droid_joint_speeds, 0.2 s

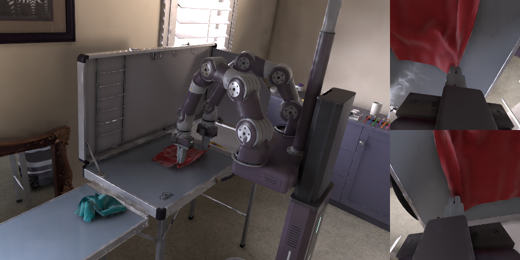R joints -14 30 36 92 0 22 -76, 427 -100 850, 1 0 -100, 100 -2 1, 2. L joints -14 31 36 90 0 23 -75, 432 94 848, 1 0 -100, -100 -1 -1, 2. Torso joints 716. Base. Camera -379 1268 1580, 50 -78 -37, -81 -57 11

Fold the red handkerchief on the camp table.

[-0.08, -0.09, 0.18, 0.22, -0.04, -0.26, 0.12, 0.98, -0.05, -0.09, 0.19, 0.23, 0.08, -0.28, -0.01, 0.95, 0.000, 0.000, 0.000, 0.00]
